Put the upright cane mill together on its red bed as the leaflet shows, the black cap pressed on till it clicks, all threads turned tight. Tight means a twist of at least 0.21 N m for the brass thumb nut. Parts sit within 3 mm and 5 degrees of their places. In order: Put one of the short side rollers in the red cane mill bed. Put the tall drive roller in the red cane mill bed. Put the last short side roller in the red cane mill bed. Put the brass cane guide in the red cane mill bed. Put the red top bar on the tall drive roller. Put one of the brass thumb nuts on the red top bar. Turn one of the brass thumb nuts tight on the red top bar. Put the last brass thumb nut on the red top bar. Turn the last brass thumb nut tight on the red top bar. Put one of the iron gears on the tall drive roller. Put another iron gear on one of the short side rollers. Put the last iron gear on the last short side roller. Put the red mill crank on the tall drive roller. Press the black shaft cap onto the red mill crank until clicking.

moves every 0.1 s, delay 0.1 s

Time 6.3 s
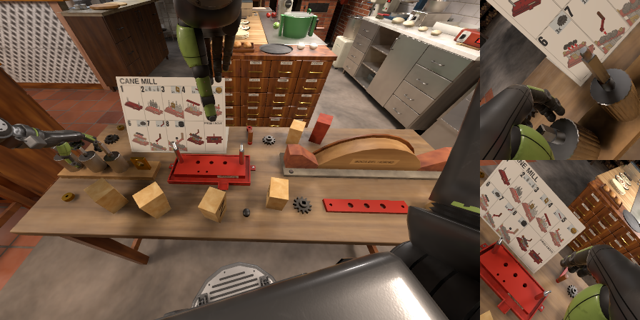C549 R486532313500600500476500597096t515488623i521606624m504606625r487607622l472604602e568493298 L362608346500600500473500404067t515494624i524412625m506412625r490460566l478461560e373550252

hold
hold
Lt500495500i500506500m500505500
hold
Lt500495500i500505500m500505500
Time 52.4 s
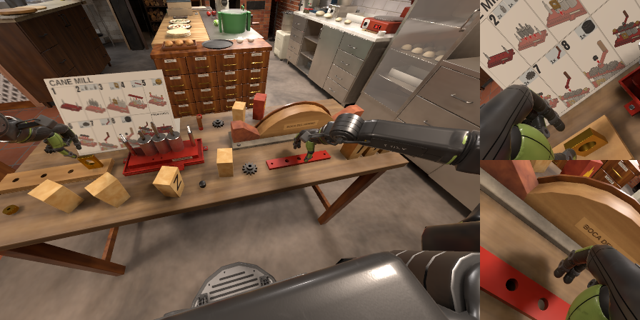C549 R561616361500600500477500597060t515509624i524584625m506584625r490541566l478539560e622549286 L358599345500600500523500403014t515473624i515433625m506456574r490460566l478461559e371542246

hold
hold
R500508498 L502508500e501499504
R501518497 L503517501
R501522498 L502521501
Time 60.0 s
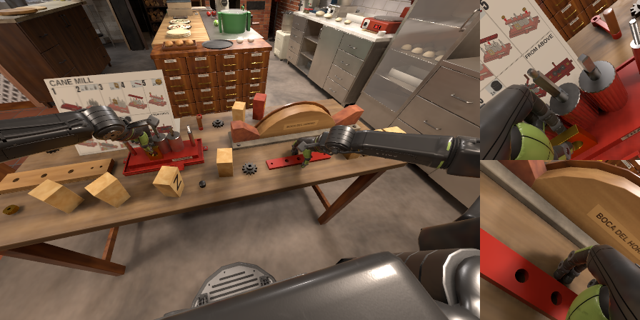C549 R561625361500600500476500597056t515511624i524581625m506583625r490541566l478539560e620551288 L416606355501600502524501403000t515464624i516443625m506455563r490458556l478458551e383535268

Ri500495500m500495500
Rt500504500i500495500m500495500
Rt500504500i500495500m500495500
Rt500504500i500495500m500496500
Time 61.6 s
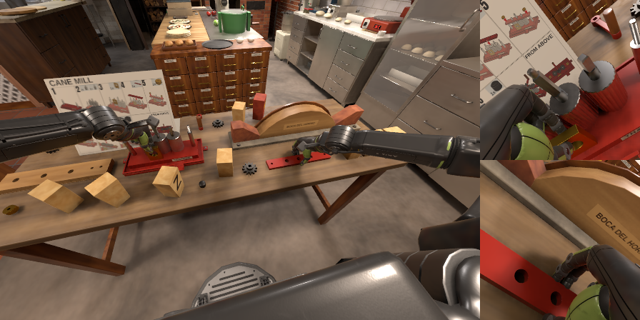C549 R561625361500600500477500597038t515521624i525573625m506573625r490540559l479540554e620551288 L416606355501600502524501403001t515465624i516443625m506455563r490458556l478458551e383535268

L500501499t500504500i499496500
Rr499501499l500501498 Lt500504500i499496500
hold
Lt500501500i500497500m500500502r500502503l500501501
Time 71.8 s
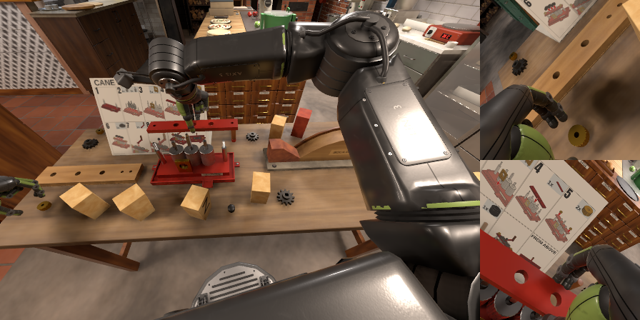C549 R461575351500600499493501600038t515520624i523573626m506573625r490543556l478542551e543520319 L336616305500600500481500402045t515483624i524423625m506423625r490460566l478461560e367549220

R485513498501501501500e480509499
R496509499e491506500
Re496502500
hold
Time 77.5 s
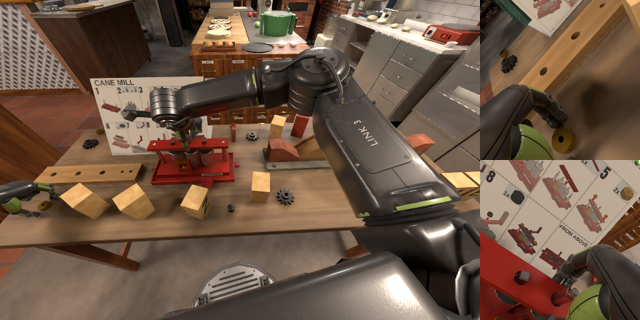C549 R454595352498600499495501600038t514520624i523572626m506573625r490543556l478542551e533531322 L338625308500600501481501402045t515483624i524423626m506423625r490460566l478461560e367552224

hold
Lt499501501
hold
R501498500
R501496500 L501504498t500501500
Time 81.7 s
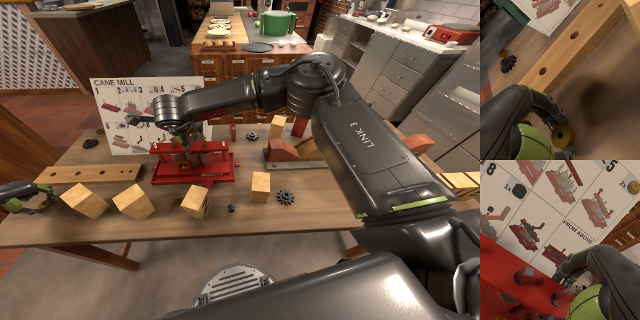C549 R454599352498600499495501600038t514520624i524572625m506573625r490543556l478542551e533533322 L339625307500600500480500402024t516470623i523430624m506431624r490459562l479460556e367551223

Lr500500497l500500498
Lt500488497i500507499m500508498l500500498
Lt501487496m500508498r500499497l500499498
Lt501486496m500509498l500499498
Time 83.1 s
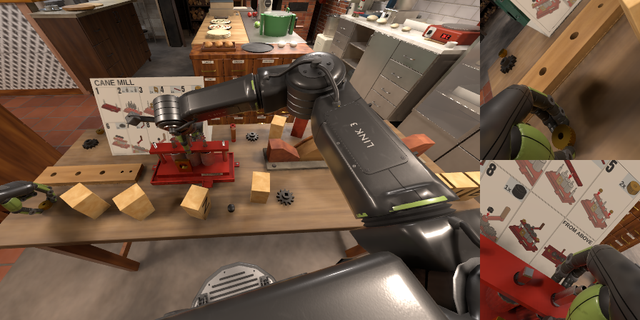C549 R454599352498600499495501600041t514518625i525573626m506573625r490543556l478542551e533533322 L338625307500600500480500402023t516470624i524432625m506433625r490457556l478458551e367551224

Rt501491499i500511500m500511500r500499502l500499501
Rt502490500i499511500m500511500r500497503l501497503
Rt501495500i499505500m500505500r500498506l501498505 Lt500491498i499504499m500506498
Rt501500500r500499504
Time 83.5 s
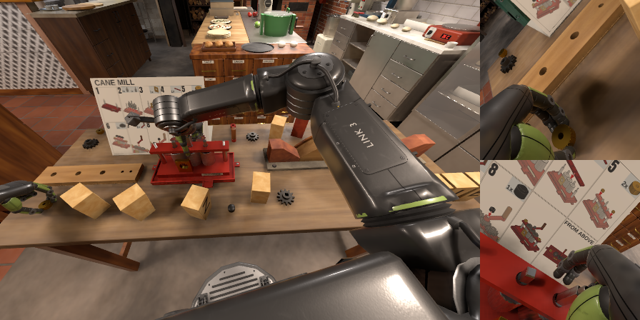C549 R454599352498600499495501600060t515509624i524584626m506584625r490540558l478539553e533533322 L339625307500600500480500402023t516470624i523432625m506433625r490457556l478458551e367551224

R502492499t500503500m500498500r500500503l500500502 L501494499
R502479499i500499500r500500502l500500502 L501487499
R512472498r500500502 L502478500
R531474497500498500500r500500502 L502470500
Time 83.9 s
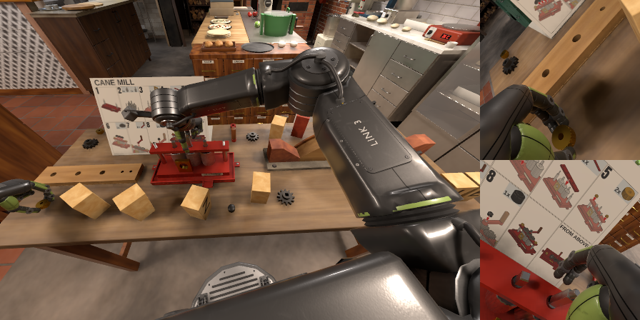C549 R455594352498600499495501600057t515511624i524583626m506583625r490540563l478539557e534531321 L339621307500600500480500402024t516471624i523432625m506433625r490457556l478458551e367551223

R546480496500497500500r500500502l500500502 L502462499t500489497
R552487496500497500500r500500502 L503453499500500500500t501487496i500505499m500507497
R553491495500497499500r500500502 L502447500t501486496m500508497
R554492495500497499500l501500501 L502446500t501485496i500506499
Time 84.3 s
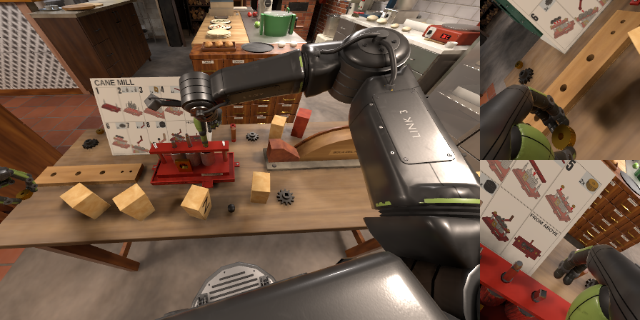C549 R474587351498600499491500600057t515511624i524583626m506582625r490540565l478539559e552525322 L339604307500600500480500402023t516471624i523432625m506433625r490457556l478458551e367549219

R554492496500496499500 L507448502500500499500
R554492496500496499500 L517451505m500509497
R555492495499497499500 L530460509500499500500
R554492495499497500500e552502478 L541473512500497500500
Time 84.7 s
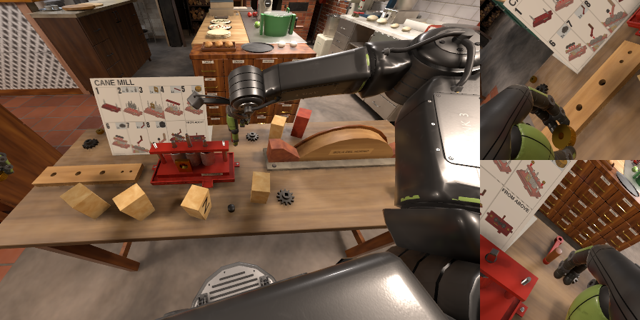C549 R497583349499600500485500599057t515511624i524583626m506582625r490540566l479539559e576524318 L343583309500600500480500402023t516470624i524432625m506433625r490457556l478458551e367545219

R553492496500496500500 L548485514500497500500
R553492496500496499500 L550493515500498500500e501494501
R554493495500497499500 L551497515501498499500
R553493495500497499500 L551498515501497499500
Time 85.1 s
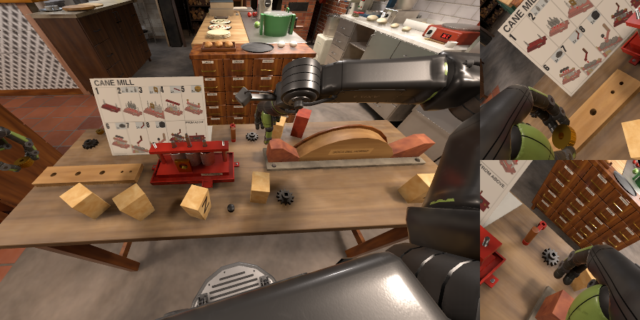C549 R520580348499600500480500598057t515511624i524583626m506582625r490540566l479539559e599527307 L363578315500600500484500401023t516470624i524432625m506433625r490457556l478458551e367544219

R548493496500497500500 L552500515500497499500
R539494497500498500500 L552499515500498499500
R526496498 L551498515500498500500e503486520
R511497499500499499500 L552498515501498500500
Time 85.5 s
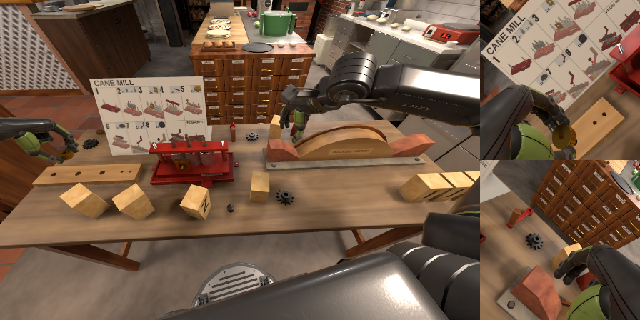C549 R539578347499600500477499597057t515511624i524583626m506582625r490540566l479539559e615535293 L385578322500600500489500401023t516470624i524432625m506433625r490457556l478458551e367541224

L551499515501498499500
R500499499 L551500515500497499500
L551499515500497499500e511481533
L552498514500498499500e514480534
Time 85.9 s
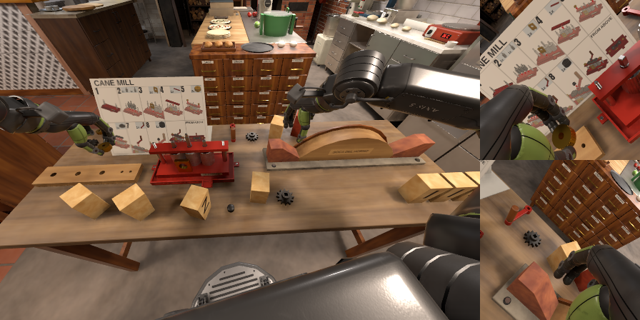C549 R541577347500600500476500597057t515511624i524583626m506582625r490540566l479539559e617536291 L408578329500600500493500400023t516470624i524432625m506433625r490457556l478458551e370534235

L552498514500498500500e517481536
L552498514501497500500e520483538
L551498514501497499500e523484538
L551499514500498499500e527485538
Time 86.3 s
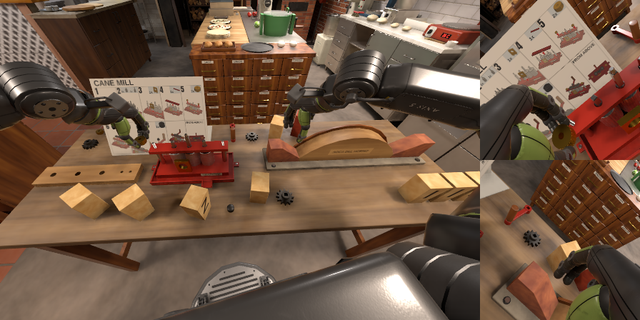C549 R541578347500600500476500597057t515511624i524583626m506582625r490540566l479539559e617536290 L430578336500600500497500400023t516470624i524432625m506433625r490457556l478458551e377526251

L551499514500498500500e530487538
L551499514500497500500e534487537
L551498514501497499500
L550499514501498499500
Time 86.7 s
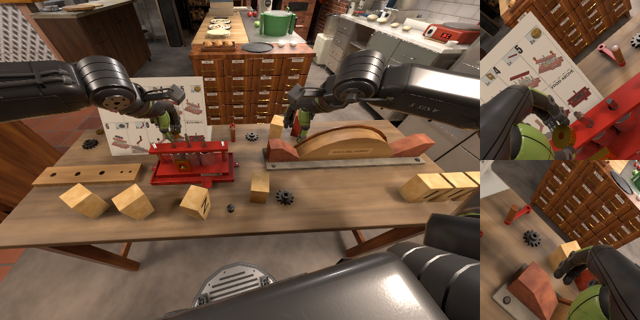C549 R541578346500600500476500597057t515511624i524583626m506582625r490540566l479539559e617536290 L452578342500600500501500400023t516470624i524432625m506433625r490457556l478458551e390520268

L550499514500498499500
L549499513500497500500e544494528
L547502513501497500500e545496525
L545507512501498500500e542503523
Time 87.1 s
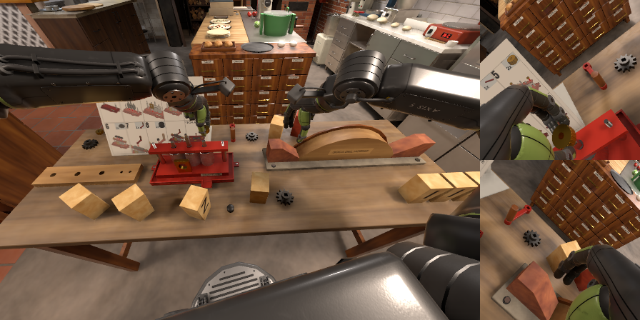C549 R540578346500600500476500597057t515511624i524583626m506582625r490540566l479539559e617536290 L474578349500600500505500400023t516470624i524432625m506433625r490457556l478458551e408517282

L532516508e531509518
L514524503e516511511
L502521500
L499509498
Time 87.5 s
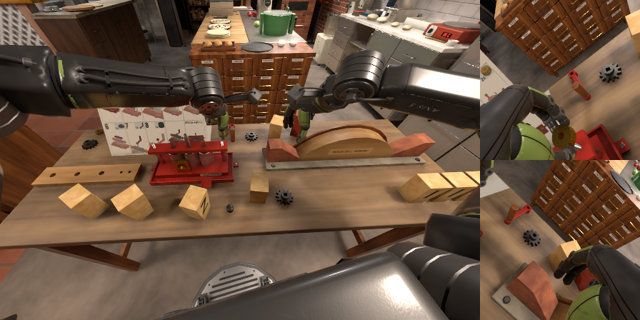C549 R540578346500600500476500597057t515511624i524583626m506582625r490540566l479539559e616536290 L484586352500600500506500400023t516470624i524432625m506433625r490457556l478458551e421520289

hold
hold
L499499499500499500500
hold
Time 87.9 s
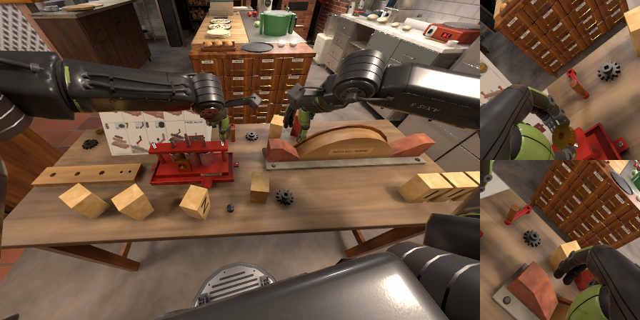C549 R540577346500600500476500597057t515511624i524583626m506582625r490540566l479539559e616536290 L485588352500600501506500400023t516470624i524432625m506433625r490457556l478458551e421521290

hold
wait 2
R498498499 L497499499
R497498499
hold
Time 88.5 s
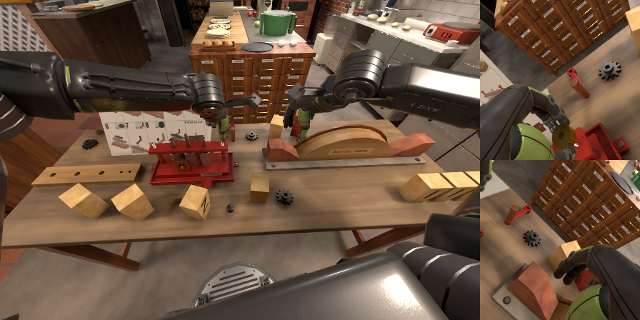C549 R540577346500600500476500597057t515511624i524583626m506582625r490540566l479539559e616536290 L484588353500600500507500400023t516470624i524432625m506433625r490457556l478458551e421521290

R499499498
hold
hold
L498500498
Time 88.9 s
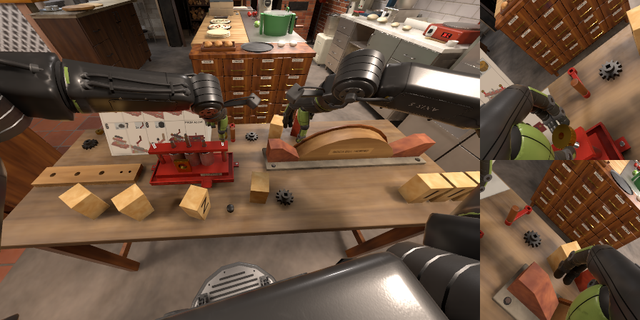C549 R540577346500600500476500597057t515511624i524583626m506582625r490540566l479539559e616536291 L484588353500600500507500400023t516470624i524432625m506433625r490457556l478458551e421521290

L496502497500500501500
L496503498
L498504498
L500504499
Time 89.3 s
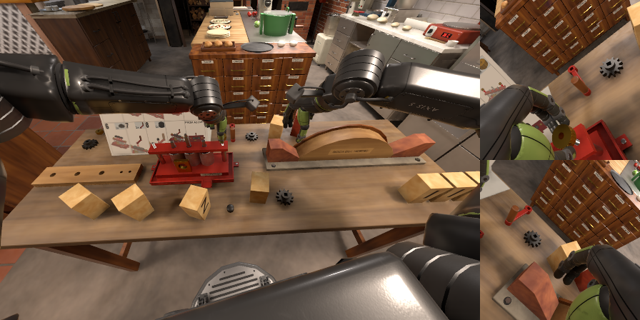C549 R540577346500600500476500597057t515511624i524583626m506582625r490540566l479539559e616536291 L483589352499600500507500400023t516470624i524432625m506433625r490457556l478458551e420521290

L500504499
hold
hold
hold
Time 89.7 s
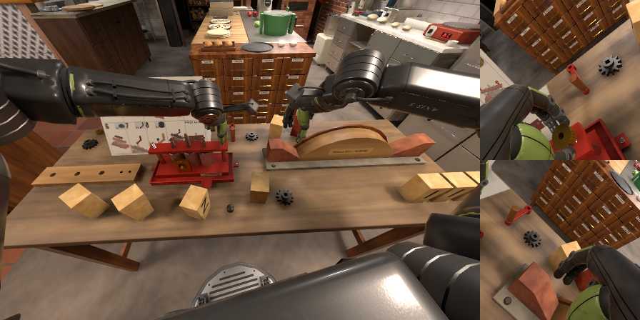C549 R540577346500600500476500597057t515511624i524583626m506582625r490540566l479539559e616536291 L483591352499600500507500400023t516470624i524432625m506433625r490457556l478458551e420522291

L499501498
L499505498
L499507499
L499506499
L499503499
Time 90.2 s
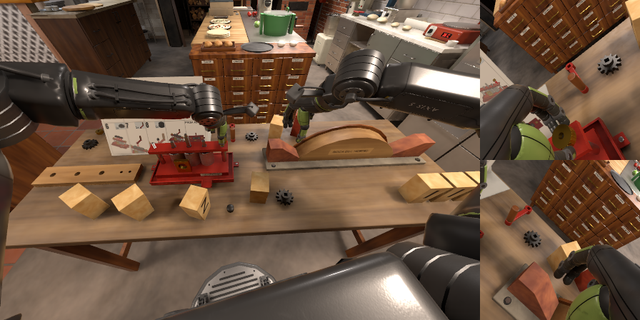C549 R540577346500600500476500597057t515511624i524583626m506582625r490540566l479539559e616536291 L483593352499600500507500400023t516470624i524432625m506433625r490457556l478458551e420524291

hold
hold
L499499499500521500500t500486496i498507498m500509496
L499499499500540500500e472509492
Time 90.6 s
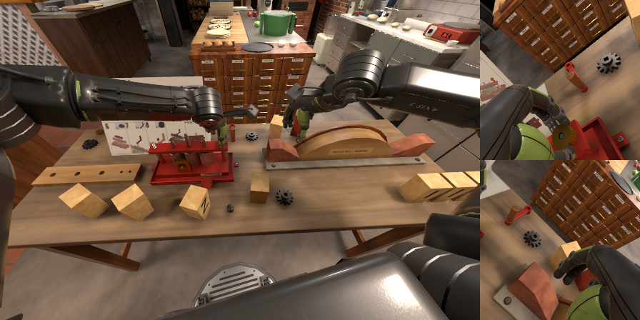C549 R540577346500600500476500597057t515511624i524583626m506582625r490540566l479539559e616536291 L483594352499600500507500400023t516470624i524432625m506433625r490457556l478458551e420524291

L498499499501543499500e475508492
L499499499501538500500
L499499499501533500500
L499499499500520499500
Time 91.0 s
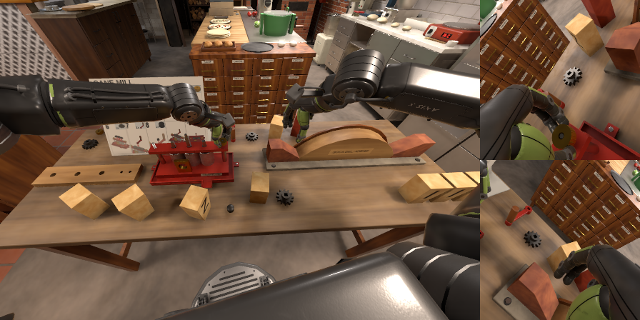C549 R540577346500600500476500597057t515511624i524583626m506582625r490540566l479539559e616536291 L483594352499600500450500413023t516470624i523432625m506434625r490457556l478458551e410528288

L499499499500507499500
hold
hold
hold
hold
